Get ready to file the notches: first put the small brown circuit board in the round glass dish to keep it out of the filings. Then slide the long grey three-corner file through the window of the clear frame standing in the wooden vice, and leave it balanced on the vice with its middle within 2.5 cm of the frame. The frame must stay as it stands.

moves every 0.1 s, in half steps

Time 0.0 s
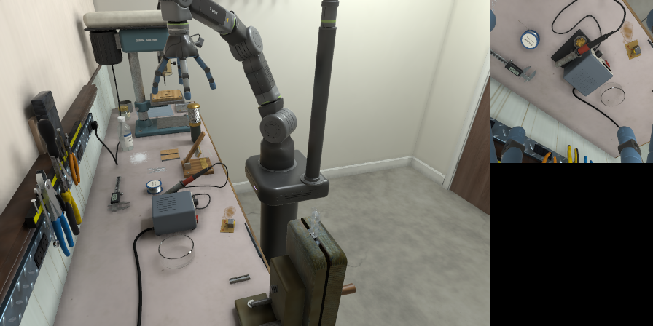C528 R451565486500600500527500404150t500414647i586500647m500586647r414500647e498544552

hold
Rt500508503i496500502m500496502r504500502
Rt500537510i481501507m500481507r519501507
Rt500569507i458503510m499458510r542502510
Rt500590489i447504507m499447507r553503507
Rt500577476i452503502m499451502r548502502
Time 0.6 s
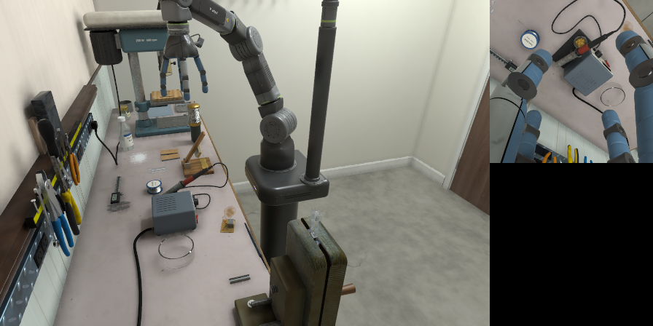C528 R451565486500600500527500404054t500481655i551503657m499551657r449502657e498544552

Rt500545479m500470499r530501499
hold
hold
Rt500507494m500495499
Rt500505496m500495499
R502498500500498500500t500506495
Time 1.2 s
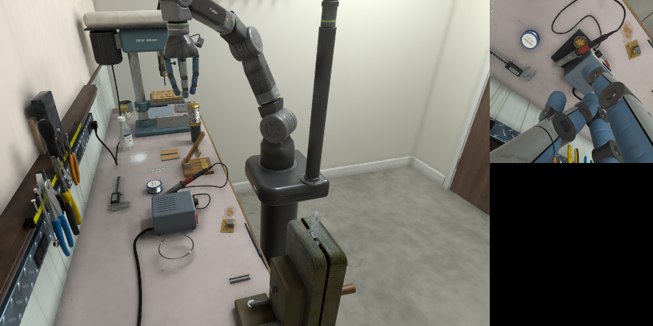C528 R451565486500600500527500404000t500521637i521504655m499528657r479503656e498544553

R504496500500496502500t500505495m500496499
R506492500498494504500
R508488500498492504500m500497500
R512484499496488506500t500506495m500498500
R516480497496484508500t500506495e520492505
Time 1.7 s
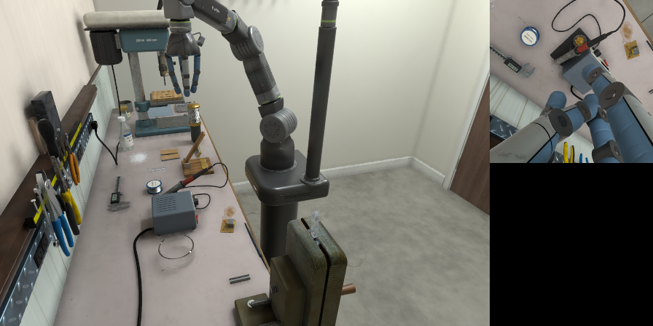C528 R453563485498600499531500405000t500521636i521504655m499530657r479503656e499544553

R518478497497482510500m500496499e524490505
R522474495497478510500t500505495e528490504
R526472495497476512500m500492498e530490504
R530472492499472514500m500493499e532490504
R533472490499470516500t500505495m500494499e536488504
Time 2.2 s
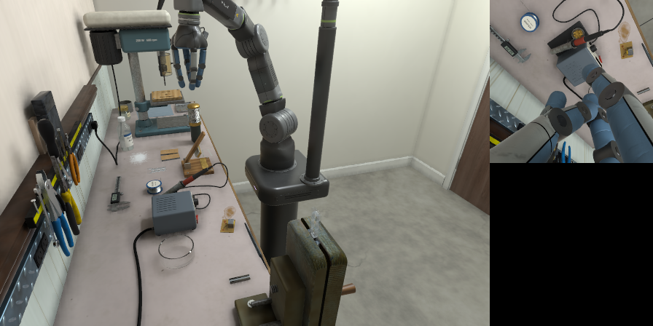C528 R457558485491600496544500410000t500522636i521504655m499528656r479503656e504542554

R537472486501466516500t500504496e538488500
R539474482503464518500t500505495e542488498
R541476478505462518500e544488493
R543478474507460520500t500504496e546488491
R544482469509456520500e545490489
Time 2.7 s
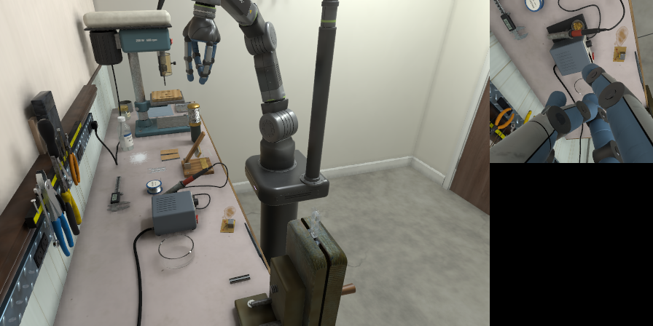C528 R464553481481598494563508423000t500521636i521504655m499528656r479503656e512540554

R546488465511454519500m500496498e545490485
R548494461515452519500t500504496e545492481
R546502455517450519500m500495498e543492476
R545508449519448517500m500497499e540494472
R543516445523448515500e538494468
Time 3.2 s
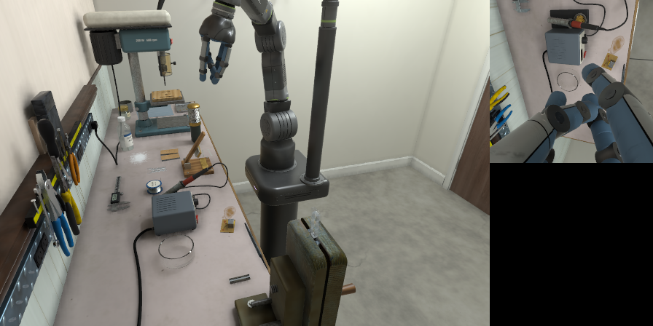C528 R472552474470595495582524448000t500522635i521504655m499527655r479503656e521538550

R541526442525446515500m500497500e534496462
R537536440527446512500e530498460
R533544440529444510500e526498458
R529550438530444506500e519500455
R525558439532444504500
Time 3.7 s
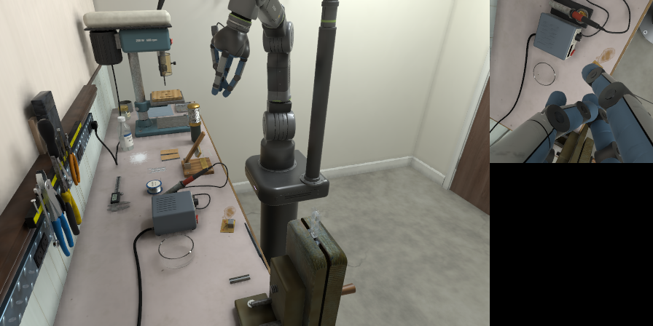C528 R479558462463593500592537486000t500522635i521504655m499528656r479503656e526537542

R521566439532442500500
R517572441532442498500
R513576443532442494500
R509578447532444492500e489506455
R507580450529444488500e482508457
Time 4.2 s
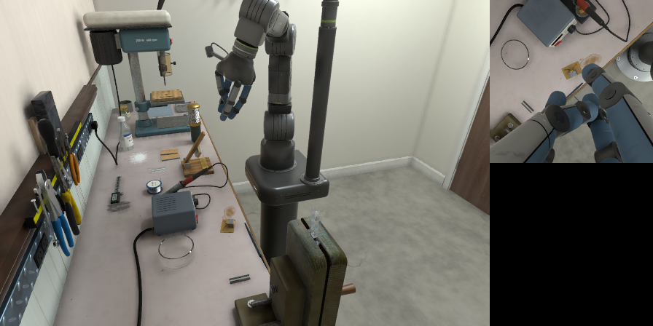C528 R482571451463593506589534529000t500522635i521504655m499528656r479503656e527538533

R503582454527442486500e474508459
R501590454529438482500e466510462
R502588460527440480500e462510464
R502578468521444479500e462510472
R502572472517448479500m500497499e463510478
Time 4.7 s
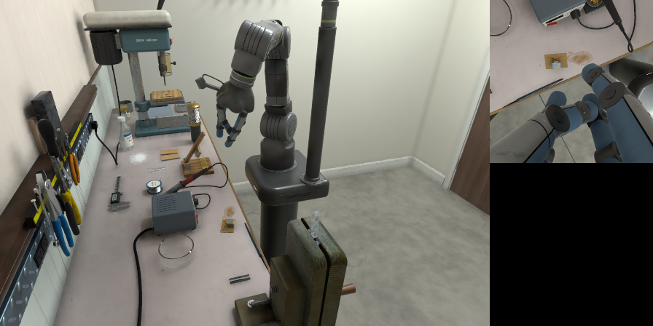C528 R483587443470595510574517565000t500522635i521504655m499528656r479503656e521540526

R503566476515450477500e461510482
R503560478511452477500e459510486
R503554482509452477500e457510490
R503546484505454480500e458510496
R501540488503458480500e460508498
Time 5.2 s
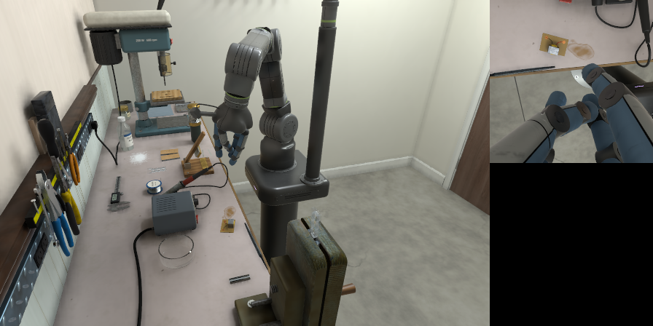C528 R484599439481598509551502586000t500522634i521504655m499528655r479503656e513542523

R501534490501460480500e462508502
R502528492501462482500e462508504
R504524492499464482500e464508506
R504518494497468484500e466508508
R504514494495472486500e471506510
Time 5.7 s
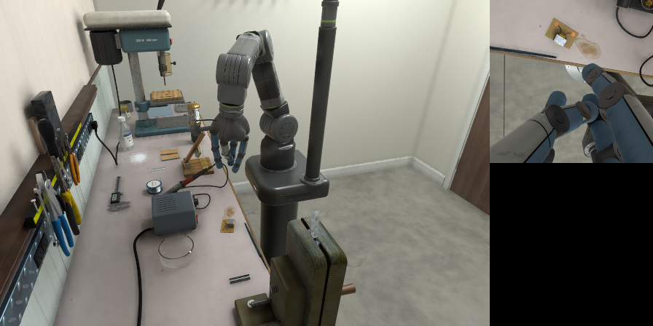C528 R485604437491599506527497596000t500522634i521504655m499528655r479503656e506543524

R502510496495474486500e473506512
R502506496495476488500e477506511
R502504498495480490500e478506509
R502502498496482492500e482504509
R502502498496486494500e484504509
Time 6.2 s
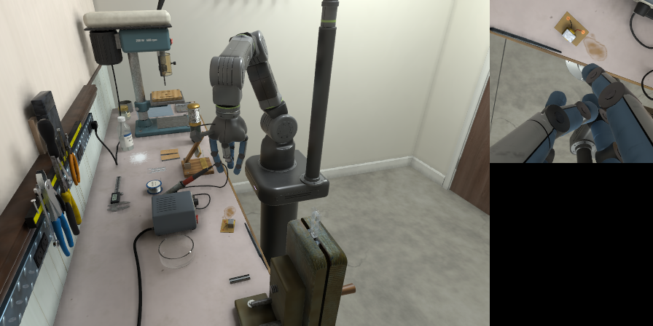C528 R485606436497600502512498599000t500522634i521504655m499528655r479503656e502544526

R502500498496490494500
R500500500498492496500
hold
R500500500
hold
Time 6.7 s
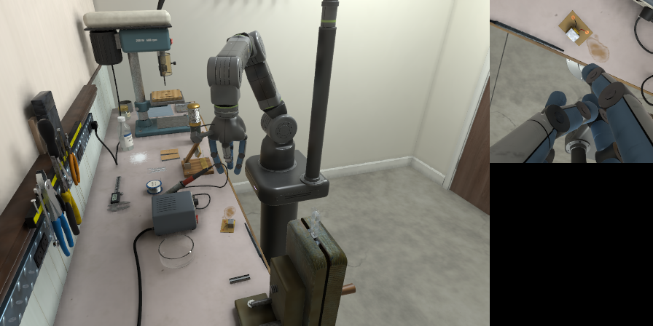C528 R485606436500600500506500600000t500522634i521504655m499528655r479503656e500545526

hold
R500528500e482506503
R500558500m500497499e460516506
R498594500e436528506
R500614500e418542505
R500624500m500497500e418546501
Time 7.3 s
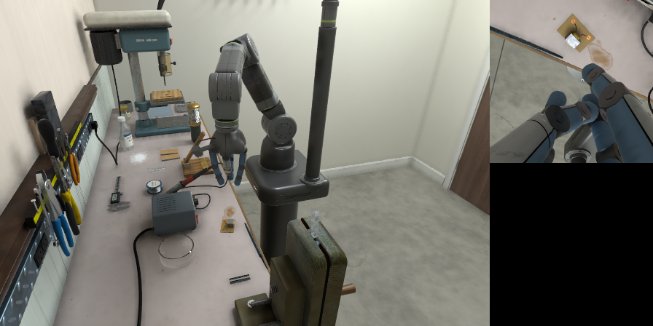C528 R485617436500600501506499600000t500522634i521504655m499527655r479503656e492548527

R502626500e432542494
R502618500
R502604500
R502572500
R500542500
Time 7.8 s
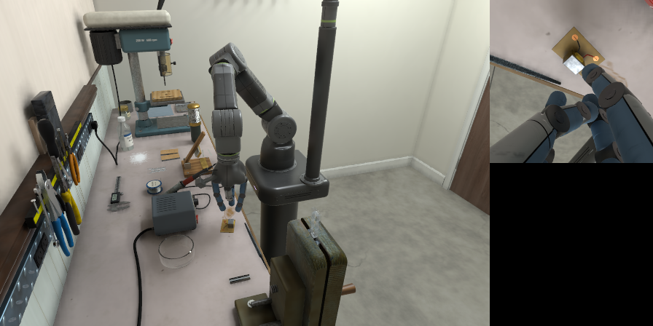C528 R486639436500600501506499600000t500522634i521504655m499528656r479503656e482555525

R500516500498500500500
hold
hold
hold
R500522502
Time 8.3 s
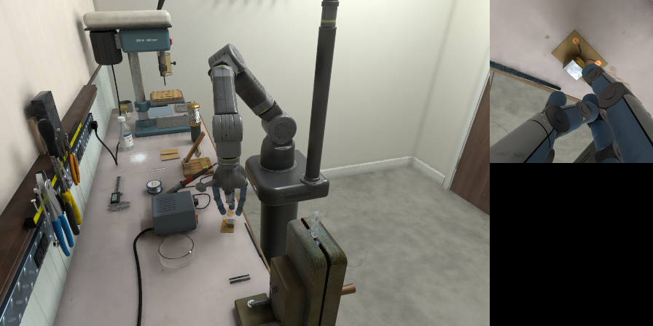C528 R486641436500600500506500600000t500522634i521504655m499528656r479503656e482555525

R500542502
R500558504
R500556502
R500540502
R500522500
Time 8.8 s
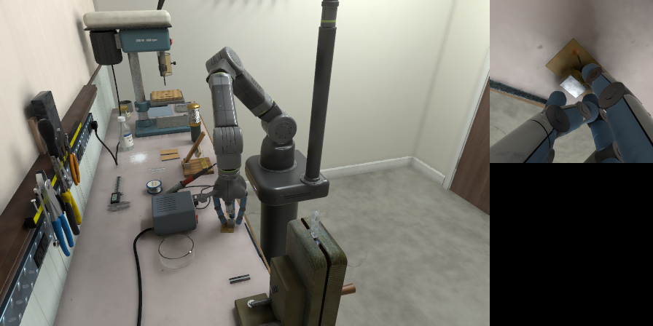C528 R485650437500600500506500600000t500522634i521504655m499528656r479503656e480557523

hold
hold
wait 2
Rt500503497i502496500m500496499r498497500
Rt500504497i497496499m500495499r501497500
Ri495497499r504498499
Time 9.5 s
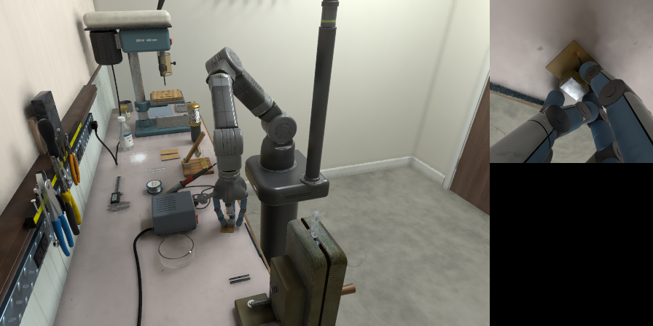C528 R486650437500600500506500600000t500523634i520501655m499528655r478500656e480558523

Ri495499499m500495500r505499499
Rt500504497i495500499r503500499
Rt500505497i498500499r502500499
Rt500505496m500493499
Rr502500499
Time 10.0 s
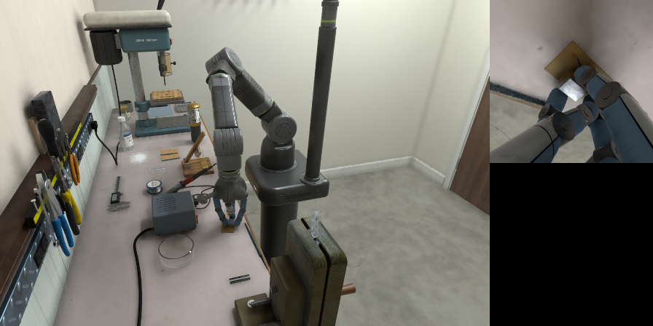C528 R486650437500600500506500600000t500523635i515500653m499530657r483500654e480558523

Rt500505496i498500499r503500499
Rt500505496i497500499r503500499
Ri496500499r504500499
Ri495499498m500491499r505500498
hold
hold
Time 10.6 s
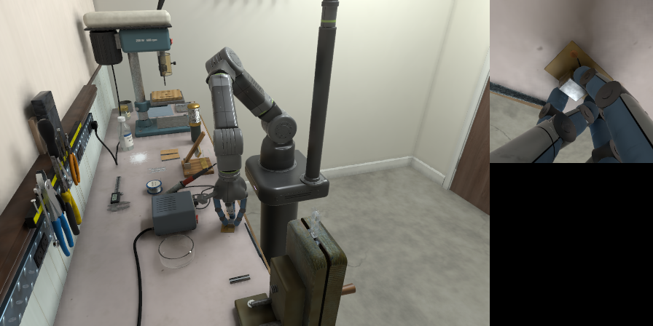C528 R486650437500600500506500600000t500523635i514500653m499531657r485500653e480558523

R500466498500492500500i496500499
R499434490500482500500
R494408462500470500500
R490406428500462500500
R480430393500458500500
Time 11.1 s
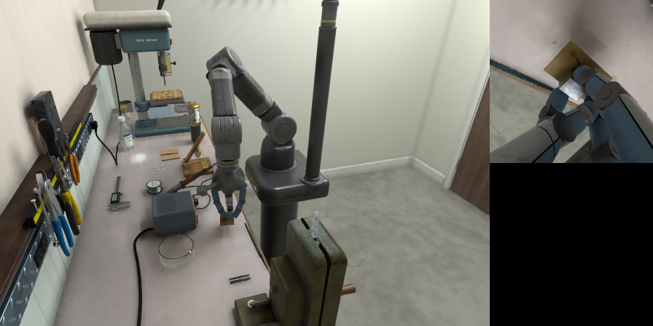C528 R485639432500600500494500600000t500523636i515500653m499531657r485500653e480558522

R469460374500458500500
R443486373500456500500
R414498389500456500500
R383504419500458500500
R367506450500460500500
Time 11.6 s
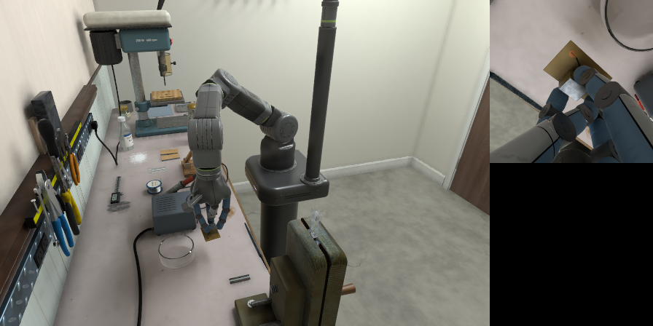C528 R473634410501600500465500594000t500523636i515500653m499531657r485500653e477573502

R370516473500466502500
R389524484500474502500
R425524492500484502500
hold
hold
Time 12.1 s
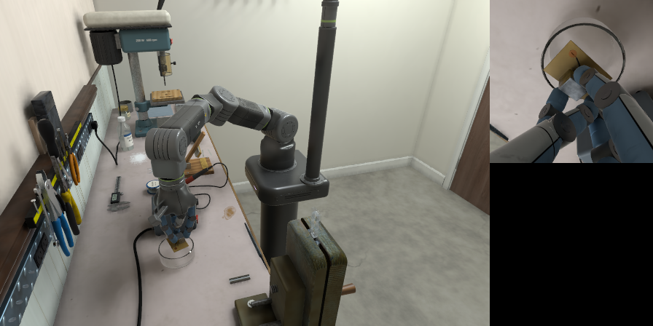C528 R454638406500600500450500587000t500523636i515500653m499531657r485500653e475583495

R494502500
hold
hold
R500522500
R502542498
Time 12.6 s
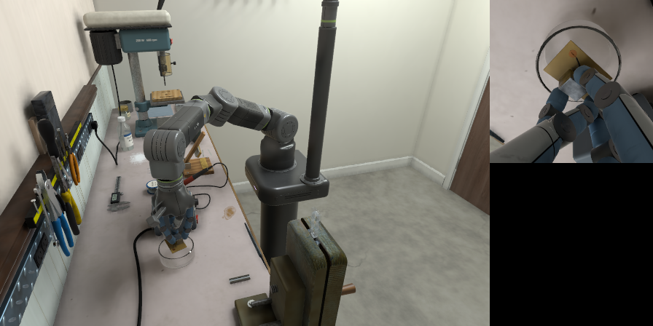C528 R453639406500600500450500587000t500523636i515500653m499531657r485500653e475583495

R500554498
R500552498
R500544500
R500536500
R500524500
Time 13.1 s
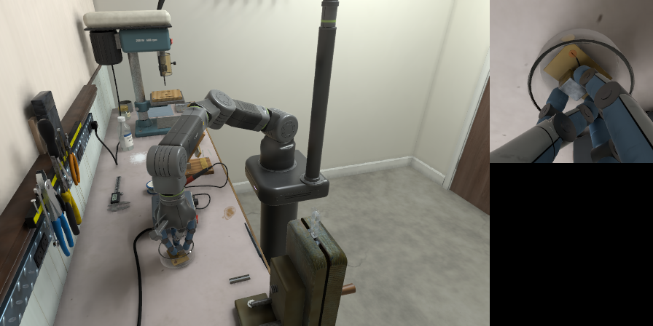C528 R453648406500600500450500587000t500523636i515500653m499531657r485500653e473585495

R500514500
hold
hold
hold
Rt500506495i505504501m500491498r498503501
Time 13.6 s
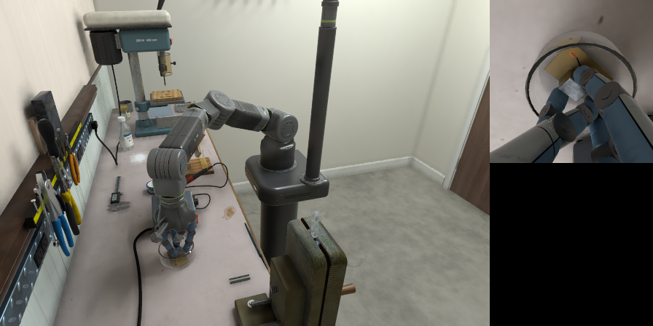C528 R453649406500600500450500587000t500523636i515500653m499531657r485500653e473586496

R500498500i506505502m500492498r497504501
R500488500t500505495i506505502r497504501
R500474500t500503497i504502501m500496499r495501502
R500460500t500502498m500497499
R500450500t500505495
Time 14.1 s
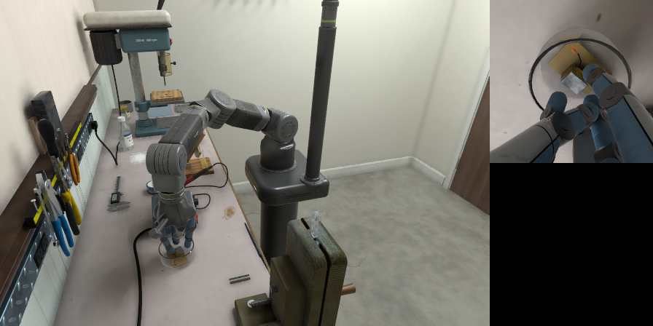C528 R453646406500600500450500587000t500524635i521505655m499530656r478504656e473585495

R500432500m500496499r500499500
R502418500
R502408500t500505495
R500410500m500495499
R500434500t500503497i499500500m500496499
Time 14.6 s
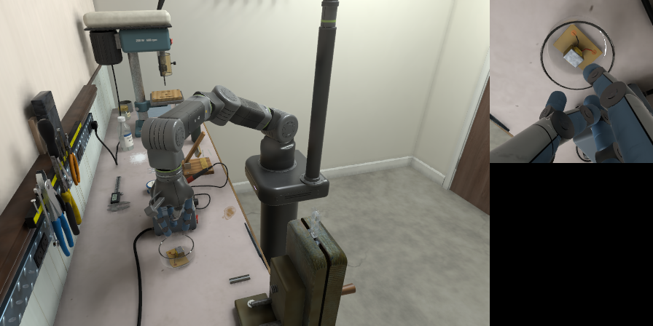C528 R453630406500600500450500587000t500525633i522505655m499531656r479503656e477582494

Rt500505495m500495498
R500486500500498500500t500502497m500496499
hold
Rm500496499
Rt500503497
Rt500501499i501500500m500495499
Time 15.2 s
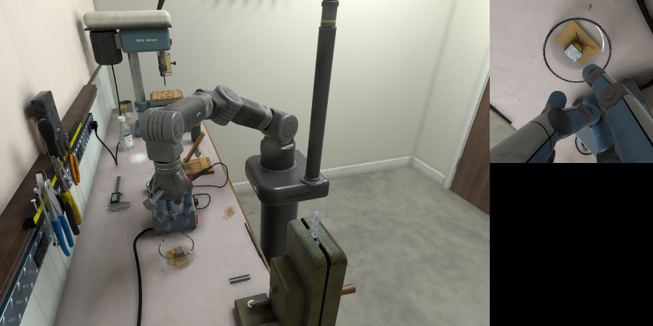C528 R453627406500600500449500586000t500525633i521505655m499529655r479503656e479581492

Rt500487510i516499502m501505501r491500501
Rt500455522i548497499m501527500r455499499
Rt500424522i573496487m501548495r426498487
Rt500405504i574496475m501552490r422497475
Rt500432494r448498476
